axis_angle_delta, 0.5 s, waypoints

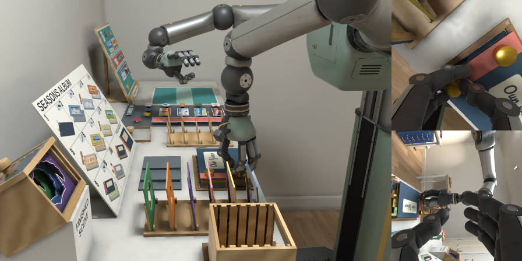R 531 -92 229, -55 84 -1, -1 0 100, 20, tips 0 -20 145, 23 18 146, 0 18 147, -23 18 147. L 441 274 44, -4 4 -100, 70 -71 -6, 12, tips 0 11 142, 23 8 139, 0 -19 146, -23 -15 147. Base. Camera 628 1124 471, -9 -93 -35, -100 9 1

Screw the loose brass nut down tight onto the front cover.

right position: 0.0 0.0 0.0; gripper: 2.0; thumb: 0.0 0.0 0.0; index: 0.0 0.1 0.0; middle: 0.0 0.0 0.0; ring: 0.0 0.0 0.0
left position: 0.0 -0.3 -0.1; rotation: 0.00 0.02 -1.00 18.7; gripper: 0.0; thumb: 0.0 -2.3 -1.3; index: 0.0 0.1 -0.1; middle: 0.0 2.0 -0.8; ring: 0.0 2.1 -0.9
base: 0.0 0.0 0.0
